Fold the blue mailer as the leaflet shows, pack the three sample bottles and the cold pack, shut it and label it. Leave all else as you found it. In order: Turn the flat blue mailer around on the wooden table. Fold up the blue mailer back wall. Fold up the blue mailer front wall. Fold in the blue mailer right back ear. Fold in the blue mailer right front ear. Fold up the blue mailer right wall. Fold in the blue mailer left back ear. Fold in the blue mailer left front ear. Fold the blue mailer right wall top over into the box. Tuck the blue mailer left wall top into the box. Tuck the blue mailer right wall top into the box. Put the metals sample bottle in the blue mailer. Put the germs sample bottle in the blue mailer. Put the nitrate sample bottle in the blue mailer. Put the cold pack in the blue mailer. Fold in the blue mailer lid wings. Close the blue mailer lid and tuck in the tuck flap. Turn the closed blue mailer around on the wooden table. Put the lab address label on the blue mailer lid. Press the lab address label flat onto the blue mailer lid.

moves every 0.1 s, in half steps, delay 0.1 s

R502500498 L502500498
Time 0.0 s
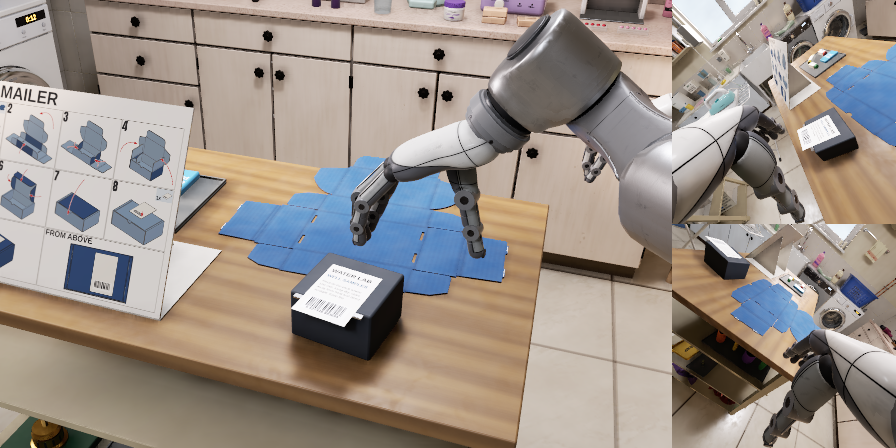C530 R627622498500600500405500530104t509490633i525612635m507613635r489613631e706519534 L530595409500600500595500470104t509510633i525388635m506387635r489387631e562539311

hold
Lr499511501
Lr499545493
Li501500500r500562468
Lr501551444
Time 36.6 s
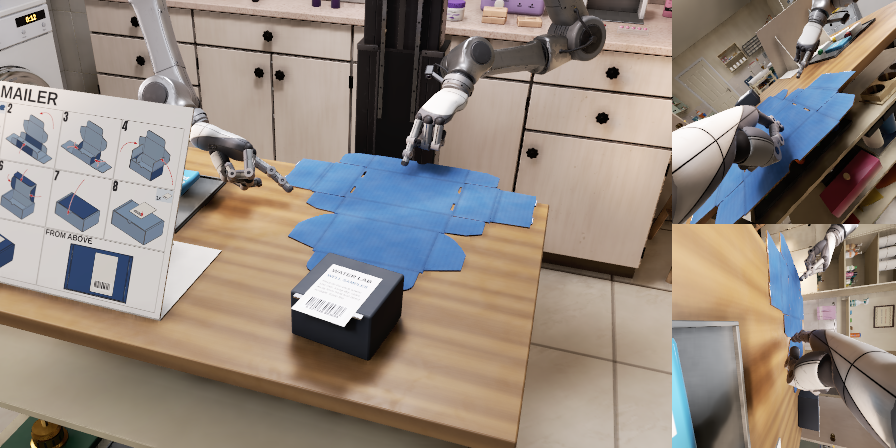C530 R463646517516570431598494517000t529590595i528647613m505544569r490543572e414549605 L553647568487597480554524581000t528411597i526383633m505456570r489457571e647605646

R502514502i501508491 L498510502500498500500
R502512502 L500512502
R502512500 L500512502
R502512500 L501512504
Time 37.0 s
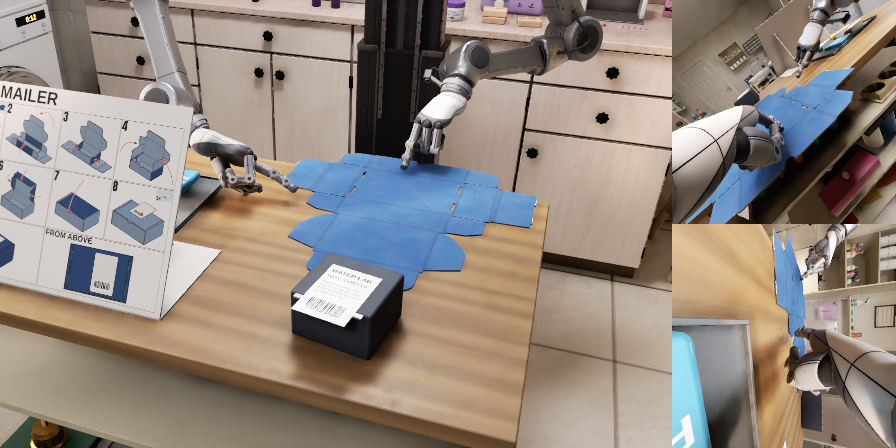C530 R463648517516570431598494517000t529590595i529654605m505544569r490543572e416551605 L552650569487597480554524581000t528411597i526383633m505456570r489457571e646606647

R504512499 L501512504
R506510499 L501514504
R508510500 L501516504
R512510500 L501516504
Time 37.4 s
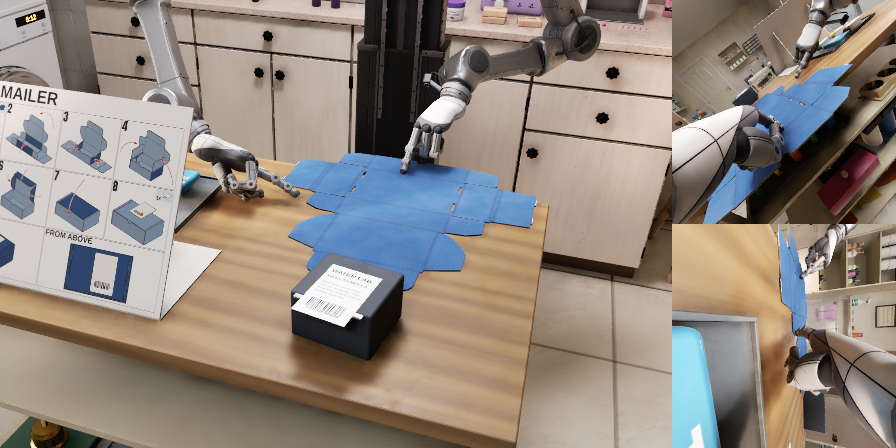C530 R465651517516570431598494517000t529590595i529655605m505544569r490543572e417553604 L552652569487597480554524581000t528411597i526382633m505456570r489457571e645606649

R535506491 Li499505502
R559504480 Li499507503
R571502477
R571500477 L502504502i499508503
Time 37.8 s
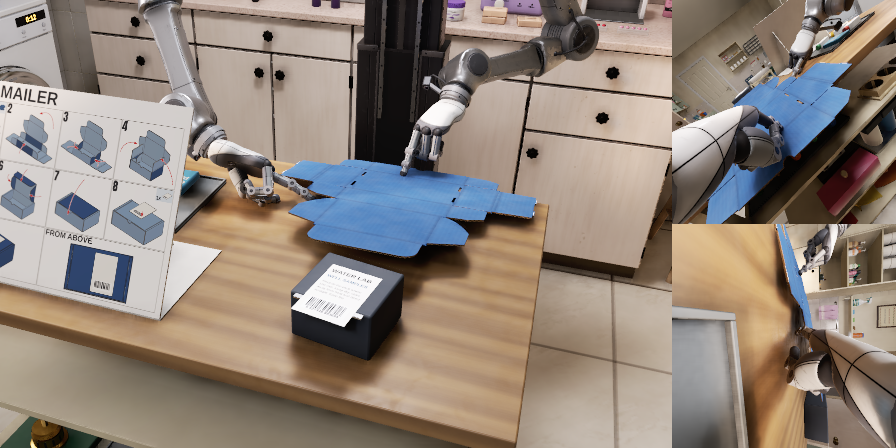C530 R476652513516570431598494517000t529590595i529655605m505544569r490543572e423556601 L552653569487597480553524581000t528412597i525383633m505456570r489457571e645606649

R571500477 Li500507502
R567500478e539508473 Li500507502
R543500489e525502481 L500498500
Re507502494 L500492500
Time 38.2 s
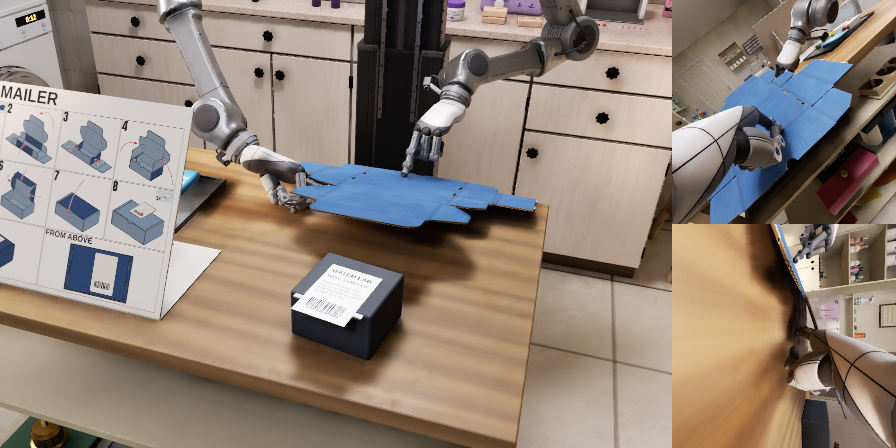C530 R489652508516570431598494517000t529590595i529655605m505544569r490543572e430558596 L553653569487597480554524581000t528414599i525386634m505457570r489457571e645606649

R500500502 L498490500i500503501
L497488496i501500500
L493478485i500498499
L486468472
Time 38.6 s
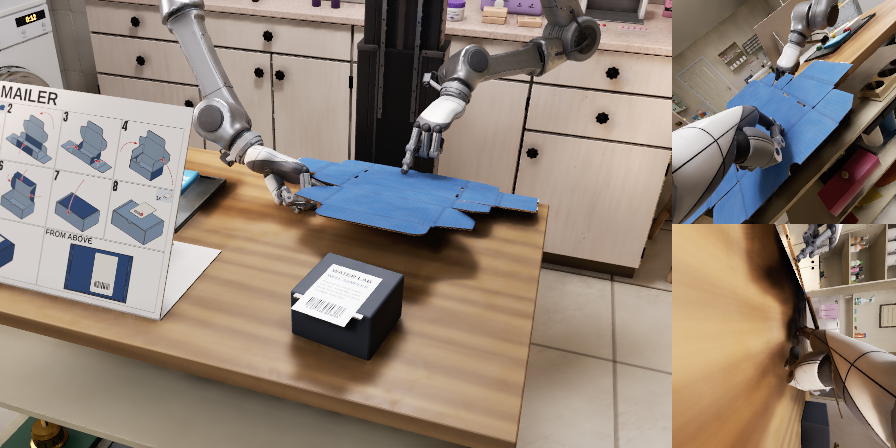C530 R489652508516570431598494517000t529590595i529655605m505544569r490543572e430558596 L552650568487597480554524581000t528413599i525385634m505457570r489457571e645606646

L478472462
L473482457
L473490457496500503500
L473498461493498506500e476512472
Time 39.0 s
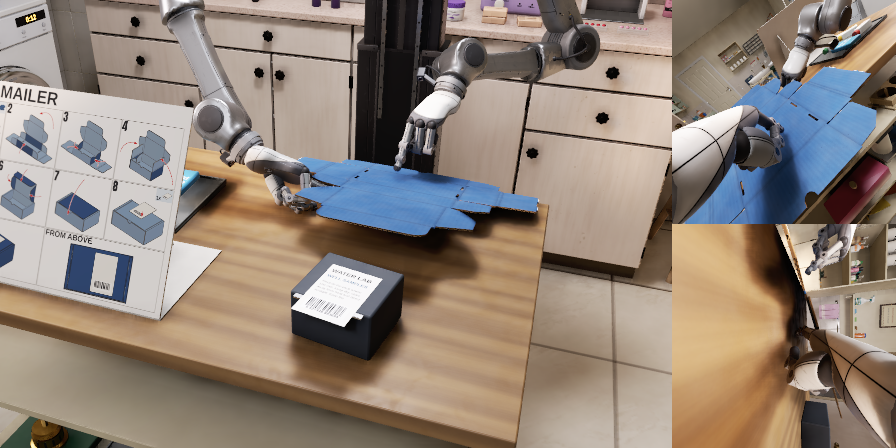C530 R489652508516570431598494517000t529590595i529655605m505544569r490543572e430558596 L546645558486597479553525581000t528413599i525385634m505456570r489457571e640609636

L475510468486496509500
L477520478480494512500
L488516492486496509500
hold
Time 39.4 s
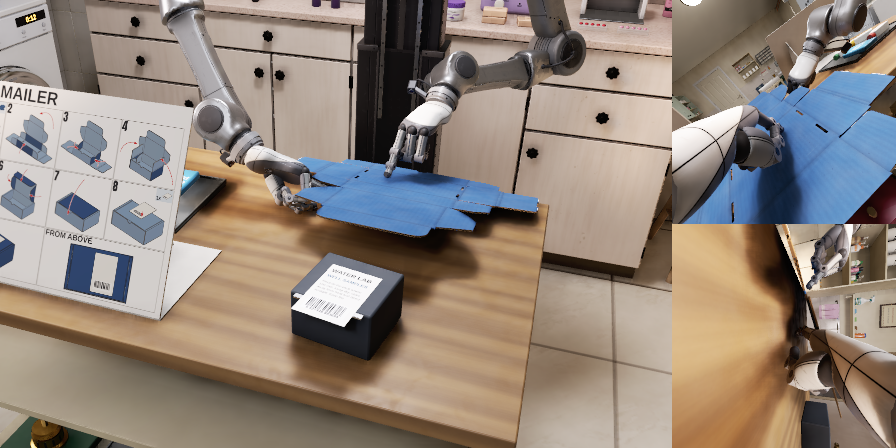C530 R489652508516570431598494517000t529590595i529655605m505544569r490543572e430558596 L541647552481593469549537579000t528413599i525385634m505456570r489457571e634612640

L500504502
hold
hold
hold
hold
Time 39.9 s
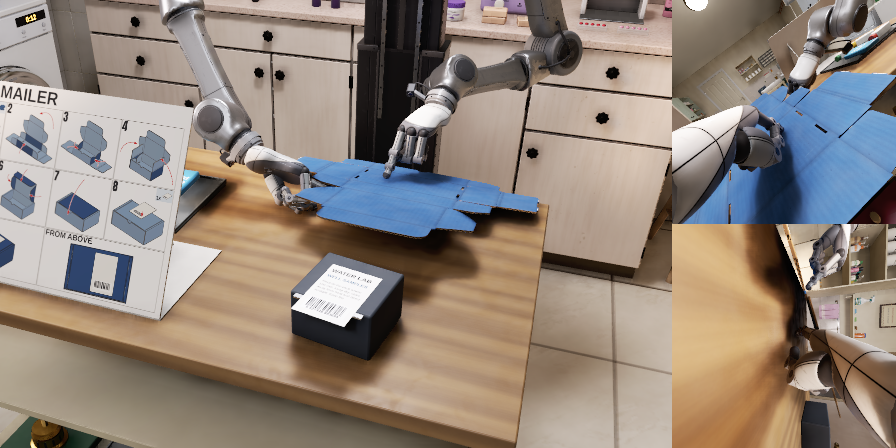C530 R489652508516570431598494517000t529590595i529655605m505544569r490543572e430558596 L541648552480593469549537579000t528413599i525385634m505456570r489457571e633612640

hold
R500500502
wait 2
L506508501
L510518500
L508528500
L504534499
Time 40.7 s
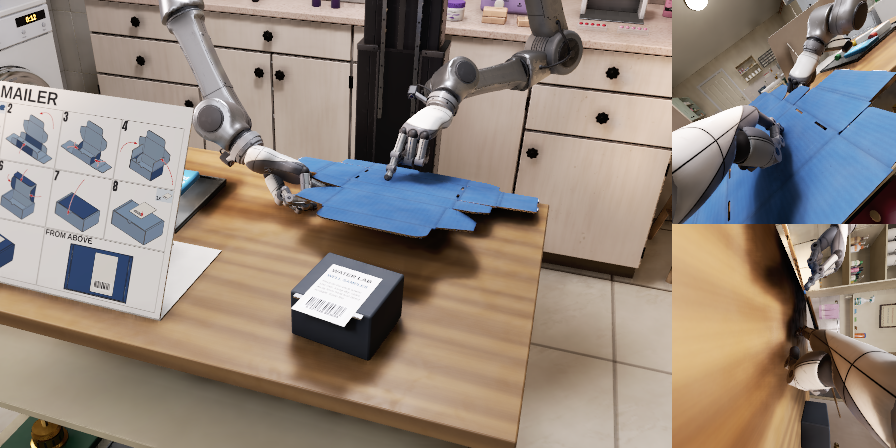C530 R489652508516570431598494517000t529590595i529655605m505544569r490543572e430558596 L543650552480593468549537579000t528413599i525384634m505456570r489457571e633612642

L500538500i501498499
Ri500500501 L500542500i501498499
R502498502i499499502 L502532502i503500500
R504498501502498498500i497503498 Li504505502
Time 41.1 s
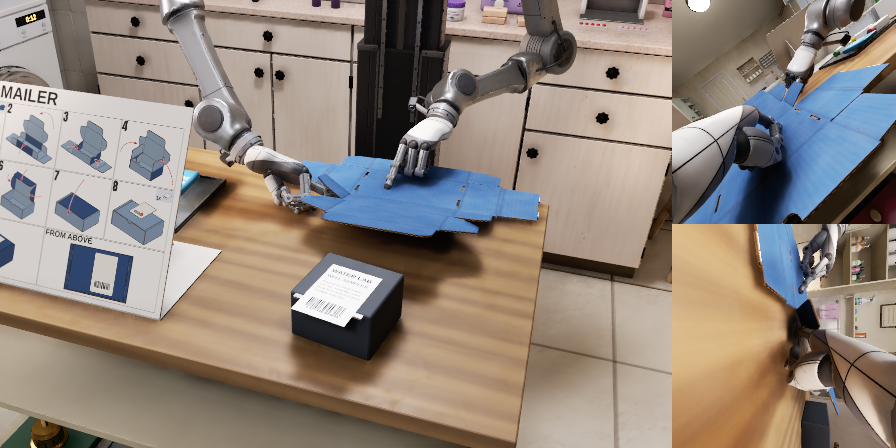C530 R488652508515570430599495516000t529590595i531652608m505544569r490543572e430559596 L543655552479592467548539578000t528412597i524376630m505456570r489457571e631613645

R516500497503496495500i495505493 L498516500
R527500492503496493500i493505494
R526496499505498485500i492505494
R520494510509502476500i493505494
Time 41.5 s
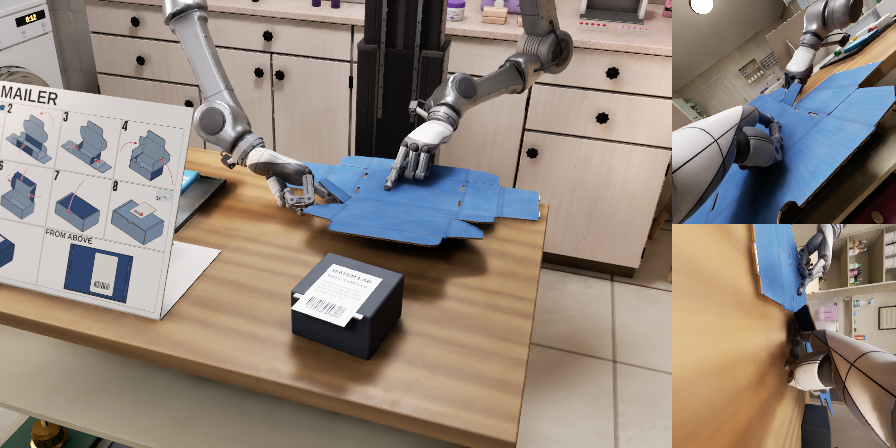C530 R492652507519570432598492519000t529590595i527650610m505544569r490543572e433559594 L543656551478591466547540578000t528411597i524376630m505456569r489457571e630613646

R516498519510504469500i495505494
R516500519508504470500i498505495
R513500514506502480500i501505495
Ri505504495
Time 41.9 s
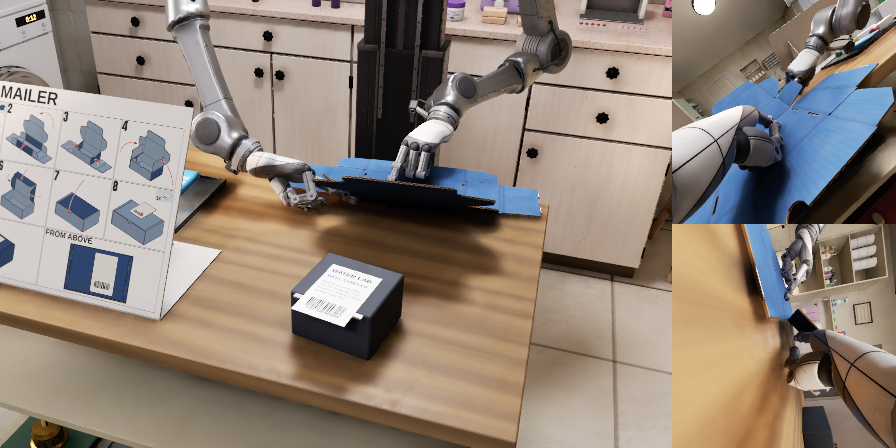C530 R494652510531569435595472516000t529590595i525648613m505544569r490543572e434563596 L543655551478591465547541578000t528411597i523375630m505456569r489457571e630613647

Ri506504495
Ri506504495
Ri504506493
Ri500509491
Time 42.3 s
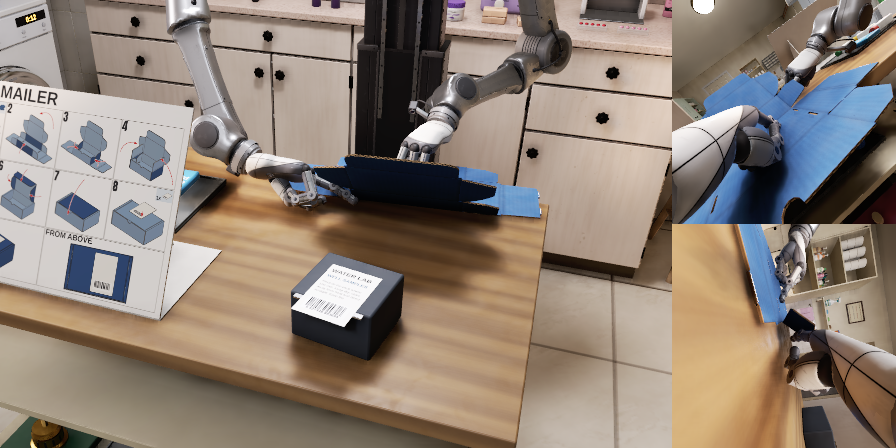C530 R494652510532569436594471516000t529590595i532643616m505544569r490543572e434563596 L543656551478591466547540579000t528411597i524376630m505456569r489457571e630613646

Ri495512489 Li504506503
Ri491512489
Ri490511488 Li504506503
Ri491510488
